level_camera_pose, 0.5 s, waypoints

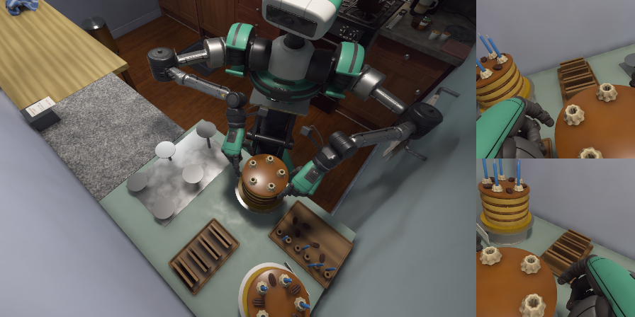R 36 681 368, 38 90 -22, -50 -1 -87, 58, tips 13 -3 124, 13 97 125, 6 44 72, -10 40 64, -22 39 59. L 171 681 287, -31 94 17, 53 1 85, 58, tips 13 4 124, 14 -95 125, 6 -44 73, -10 -40 65, -21 -39 58. Base. Camera 887, 1 87 50, 100 -1 0
R509670342538590478450499413058t500500500i500500500m500500500r500500500l500500500 L543670322469594517553501585058t500500500i500500500m500500500r500500500l500500500 B500500500

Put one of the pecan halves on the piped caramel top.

R508670343538590478450499413061t501498500i502501500m500500501r500500501l500500501 L544670321469594517553501585060t502501500i500497500m500500502r500500501
